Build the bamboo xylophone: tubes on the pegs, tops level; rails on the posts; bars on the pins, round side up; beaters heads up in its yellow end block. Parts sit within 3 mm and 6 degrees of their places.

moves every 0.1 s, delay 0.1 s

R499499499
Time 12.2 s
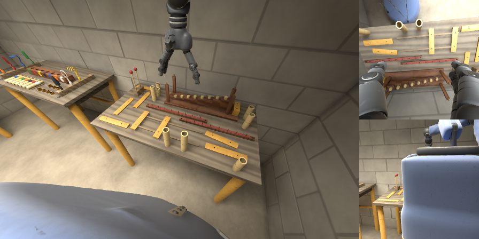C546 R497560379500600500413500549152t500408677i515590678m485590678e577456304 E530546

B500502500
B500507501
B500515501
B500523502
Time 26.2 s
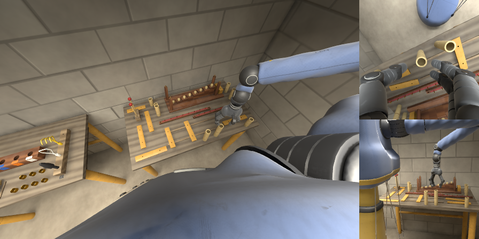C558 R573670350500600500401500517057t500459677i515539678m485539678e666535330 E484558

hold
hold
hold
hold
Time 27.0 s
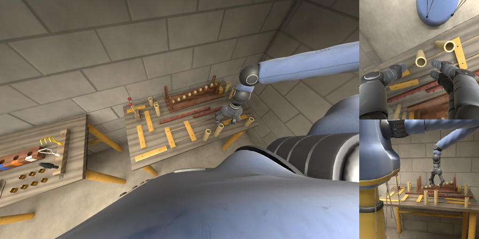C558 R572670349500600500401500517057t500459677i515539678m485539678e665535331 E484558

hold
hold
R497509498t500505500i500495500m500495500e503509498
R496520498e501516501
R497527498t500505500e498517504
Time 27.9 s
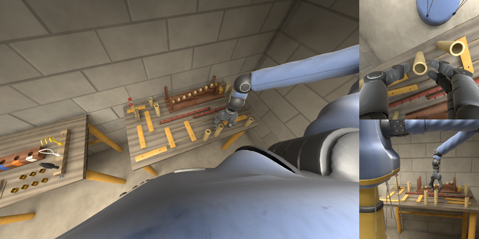C558 R571684349500600499401501517044t500466676i515533678m485533678e662543335 E484558

hold
R499498499
hold
Rt500504500i500495500m500495500
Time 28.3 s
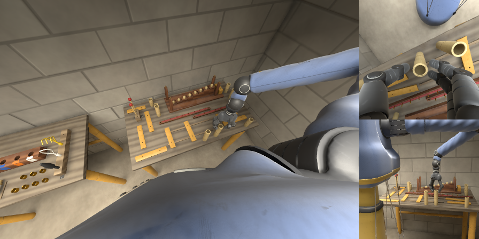C558 R571685349500600500401500517045t500465676i515533678m485533678e663544335 E484558

hold
Rt500504500i500495500m500495500
Rt500504500i500495500m500495500
Rt500504500i500495500m500495500
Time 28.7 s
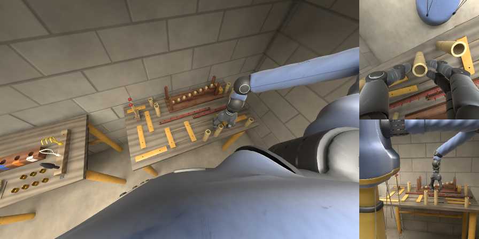C558 R571685349500600500401500517036t500470676i515528678m485528678e663544335 E484558

Rt500504500i500495500m500495500
Rt500504500i500495500m500495500
Rt500504500i500495500m500494500
Rt500499500i500495500m500500499
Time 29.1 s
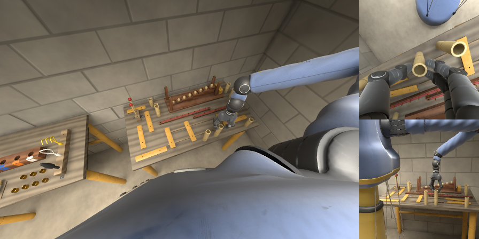C558 R571685349500600500401500517027t500473677i515523678m485524679e663544335 E484558

Rt500503499i500498499m500497499
Rt500509497i500494497m500493497
Rt500514495i500492496m500490497
Rt500511497i500493498m500492498
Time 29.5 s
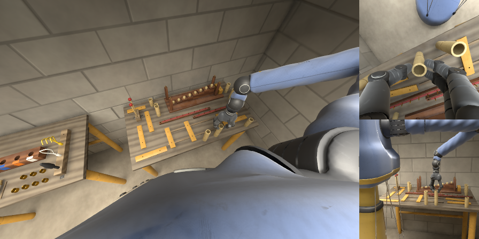C558 R571685349500600500401500517025t500474676i515521678m485523678e663544335 E484558

hold
hold
R499492498e507506489
R498485500e509507487
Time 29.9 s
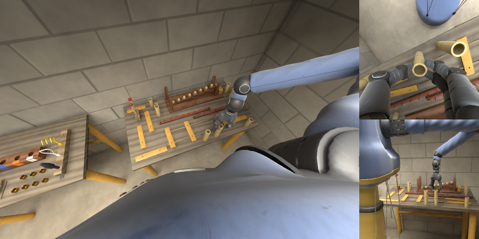C558 R571684349500600500401500517025t500474676i515522678m485523678e664544334 E484558

R490485507e502509497
R480488516t500511496i500491497m500490497e491505514
R470488525500500500500t500512496i500490497m500489497e479498528
R464485532t500514495i500489496m500488496e472492535
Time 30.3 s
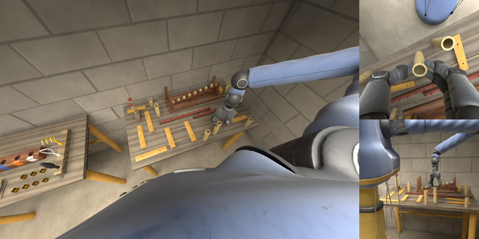C558 R564678356500600500401500517025t500475676i515522678m485523678e659545340 E484558

R461482534500501500500e468490536
R461481533501502500500e468490533
R461482533501505500500e467489531
R461483534501507500500
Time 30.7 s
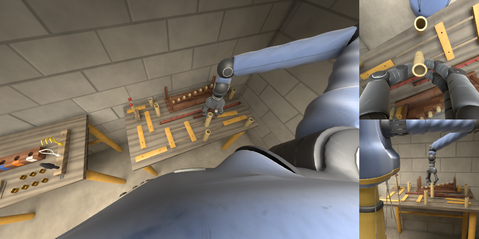C558 R548672371500600500402500521025t500475676i515521678m485523678e644541355 E484558

R460486534500509500500
R458488534500509500500
R458492534501510500500e460497527
R458495535501511500500e458494526
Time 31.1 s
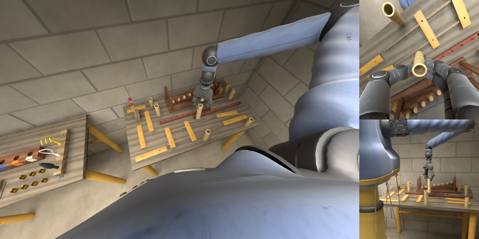C558 R531667386501600500406501534025t500475676i515521678m485523678e626537368 E484558

R458498534501511500500e456492525
R458499534501511500500e455497523
R458500535501510501500e457501520
R459501535501510501500
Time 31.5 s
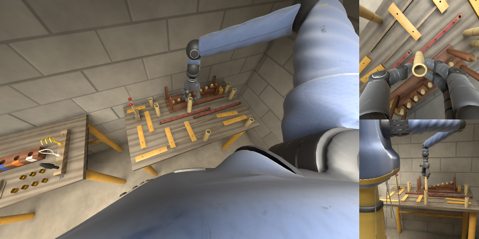C558 R513667401501600500413501549025t500475676i515521678m485523678e607535379 E484558

R460501535501510500500
R460501535501509500500
R460500535501508500500e456506514
R462501533501507500500e457505511
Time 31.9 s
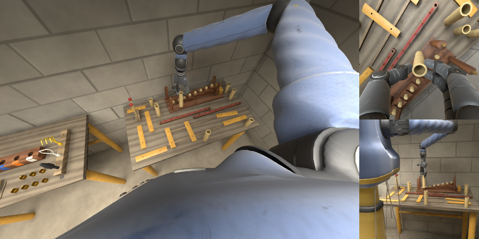C558 R496669417501600499420502561025t500475676i515521678m485523678e588539385 E484558

R466500529501505501500e462506509
R472500524
R480498518
R488505509501500500500
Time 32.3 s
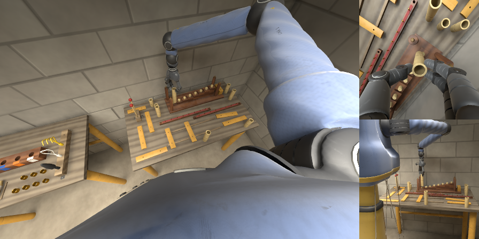C558 R484671428501600499423501564025t500475676i515521678m485523678e575541388 E484558

R494504504
R498505500
R500504499
R500502499
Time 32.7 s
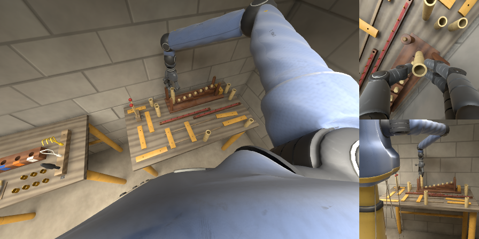C558 R483674430501600500423501564025t500475676i515521678m485523678e572543389 E484558

hold
hold
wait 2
R500498498
R501498497
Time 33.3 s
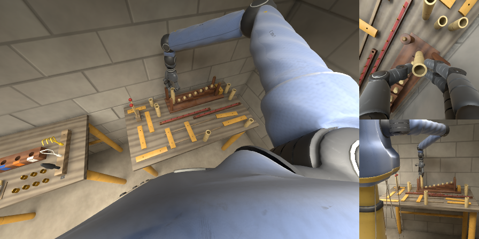C558 R483674430501600500423500564025t500475676i515521678m485523678e573543389 E484558

hold
hold
hold
R500501499501500500500
R501503499
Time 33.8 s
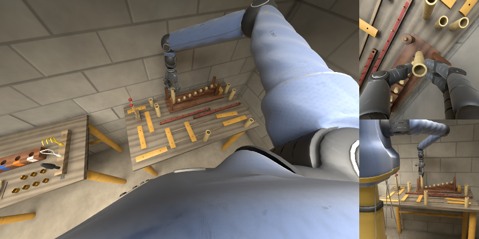C558 R483674429501600500423500564025t500475676i515521678m485523678e573543389 E484558

R501504499501500500500
R500505499
R499507498
R499508498
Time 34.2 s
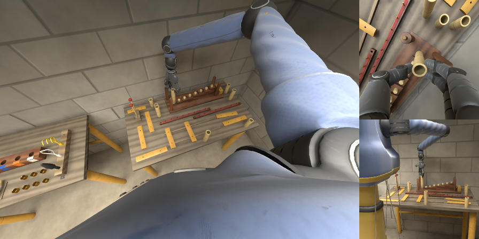C558 R484677430500600501423500564025t500475676i515521678m485523678e573545389 E484558

R499507499
R500506499
R500503499
hold
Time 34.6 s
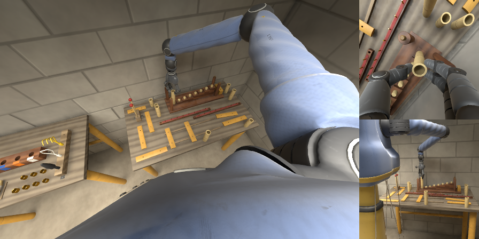C558 R484680430500600501423500564024t500475676i515521678m485522678e573547389 E484558

hold
Rt500510497i500493498m500491498
Rt500504499i500498499m500497499
Rt500499500i500501500m500501500
Rt500498500i500502500m500502500
Rt500497500i500503500m500503500
Rt500496500i500504500m500504500
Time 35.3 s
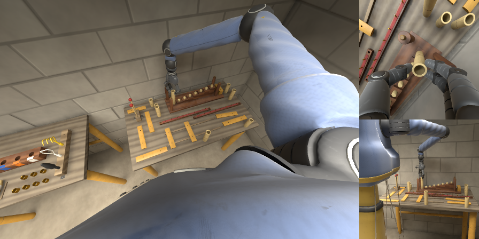C558 R484680430500600501423500564029t500472676i515523678m485525678e573547389 E484558

Rt500491500i500510500m500509500
Rt500494500
hold
Rm500502500
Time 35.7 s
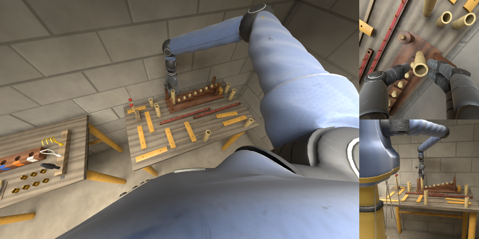C558 R484680430500600501423500564044t500465677i515532678m485533678e573547389 E484558

hold
hold
R499491498t500494500i500506500m500506500
R499483498
R500479497
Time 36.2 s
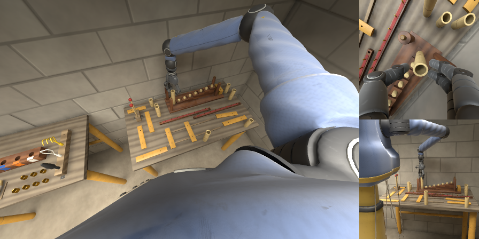C558 R484678429500600501423499564051t500462677i515536678m485536678e574546388 E484558

R503480493e506488500
R511481483
R519484471
R526489461
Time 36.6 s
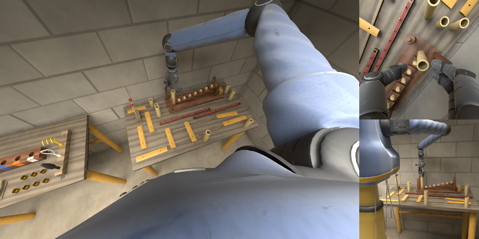C558 R487671425500600502423499564057t500459676i515539678m485539678e582541387 E484558

R528492457e536495491
R530497455
R529500454
R530504453
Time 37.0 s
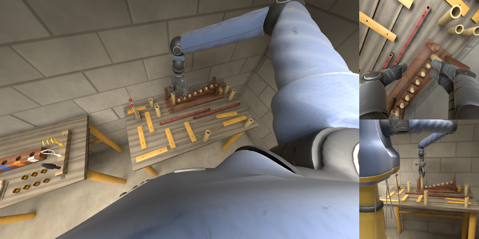C558 R499669407500600502423499564057t500459676i515539678m485539678e597541383 E484558

R530503455e533504487
R531504455e534502486
R531503456e533505485
R531503456498500500500e536504483
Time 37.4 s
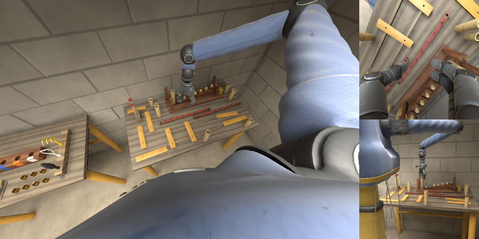C558 R513670388500600502423499564057t500459676i515539678m485539678e612541376 E484558

R532505456e533506483
R533504456e534505481
R532503456
R532502457
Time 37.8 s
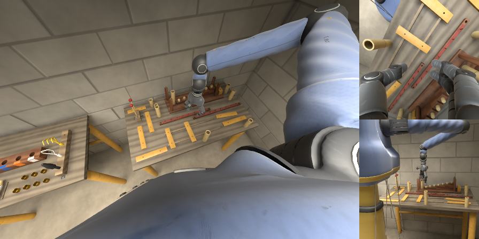C558 R527673370500600501423499564057t500459676i515539678m485539678e626543369 E484558

R532501457
R532501457e535504475
R530501459
R525500463
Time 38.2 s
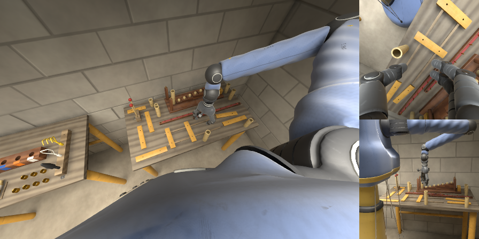C558 R540674352500600501423499564057t500459676i515539678m485539678e640546359 E484558

R521500468
R515501478
R510503485
R504504493
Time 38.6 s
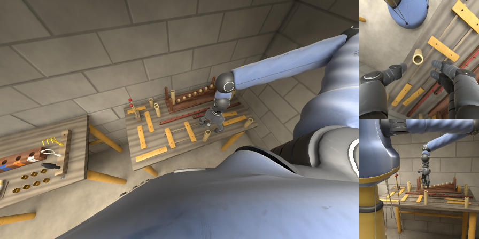C558 R549675341500600501423499564057t500459676i515539678m485539678e647548352 E484558

R500505497
R499504498
R499502498
R499500499
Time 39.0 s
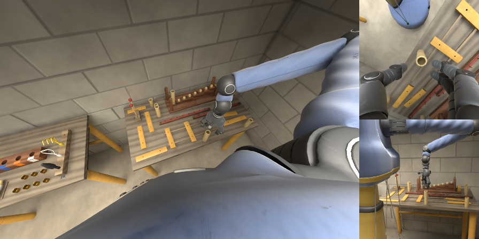C558 R550677339500600500423500564057t500459676i515539678m485539678e647550352 E484558

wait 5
R499499499
hold
hold
R496504498t500504500i500496500m500495500
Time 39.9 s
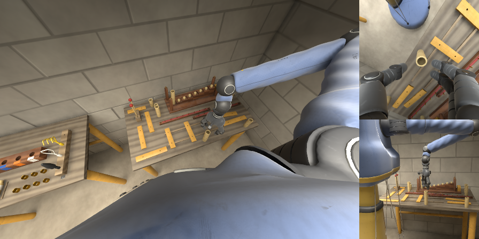C558 R549677340500600500423500564057t500459676i515539678m485539678e647550352 E484558

R493509498t500505500i500495500e495503505
R494513499m500495500
R497516500i500498500
R500519498t500507499i500495499m500494499
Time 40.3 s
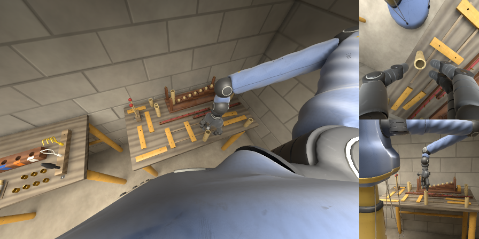C558 R548681340500600500423500564048t500464677i515535678m485535678e644552355 E484558

R500520498t500502500i500498500m500498500
R500514498t500500501i500499500m500500499
R499508498t500498500m500502500
R499503499
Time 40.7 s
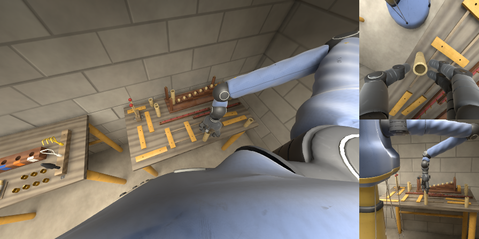C558 R548689339500600500423500564044t500466677i515533678m485532678e643556356 E484558

hold
hold
hold
Rt500504500i500496500m500495500
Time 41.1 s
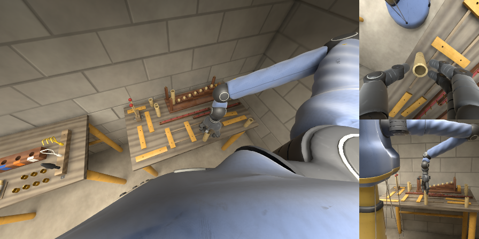C558 R548690339500600500423500564045t500465676i515533678m485533678e643556355 E484558

hold
Ri500496500
Rt500504500i500496500m500495500
Rt500504500i500496500m500496500
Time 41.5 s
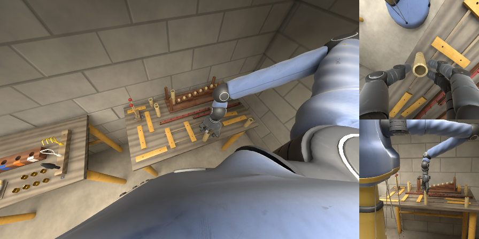C558 R548690339500600500423500564036t500470676i515529678m485528678e643556355 E484558

Ri500496500m500496500
Rt500504500i500496500m500495500
Rt500504500i500496500
Rt500499500i500496500m500501500
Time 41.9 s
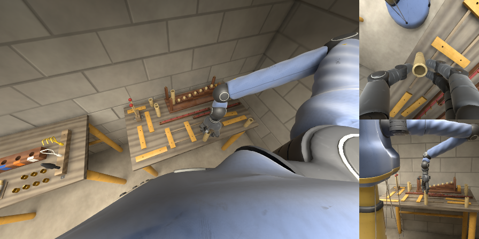C558 R548690339500600500423500564028t500474676i515524678m485524678e643556355 E484558

Ri500496500m500501500
Rt500505499i500497499m500495499
Rt500512497i500495498m500491498
Rt500510497i500497498m500493498
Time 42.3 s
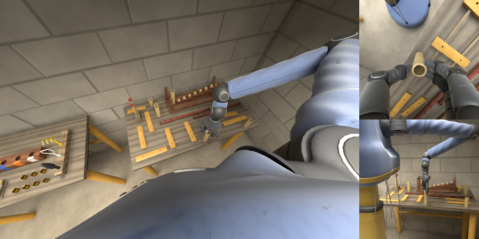C558 R548690339500600500423500564026t500474676i515523678m485523678e643556355 E484558

Rt500509497i500495498m500493498
Rt500509497i500494498m500492497
hold
hold
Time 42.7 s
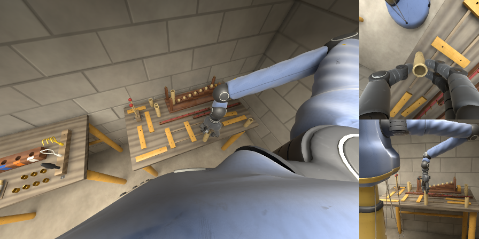C558 R548690339500600500423500564025t500475676i515523677m485523678e643556355 E484558

R499492499
R498485501
R492483510e499487503
R486485522
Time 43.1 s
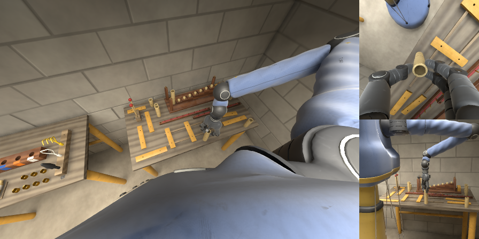C558 R547685341500600500423499564025t500475676i515523677m485523678e643553356 E484558

R481485533
R477483540500501500500
R475482544500502500500e483485515
R475482545500503500500e478485515
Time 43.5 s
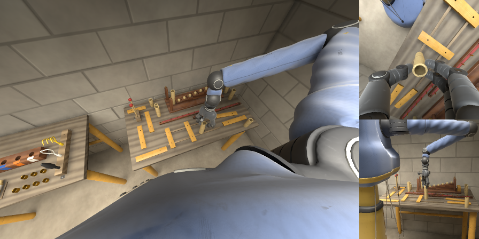C558 R538679358500600500424500565025t500475676i515523677m485523678e635548363 E484558

R474483545501503500500e479486516
R474485544501503500500
R473487545501504500500
R473490546501504500500
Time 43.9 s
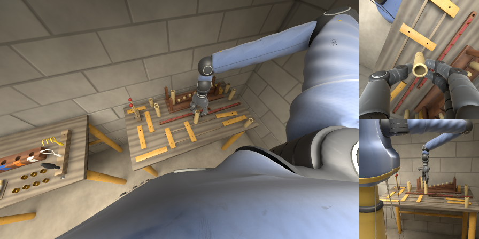C558 R527673378500600500428500569025t500475676i515523677m485523678e624543370 E484558

R473493545501503500500e474496515
R472495545501503500500t500509497i500493498m500491498e470497516
R472496546501504500500t500510497i500492498e468497516
R473498545501504500500t500511496m500490497
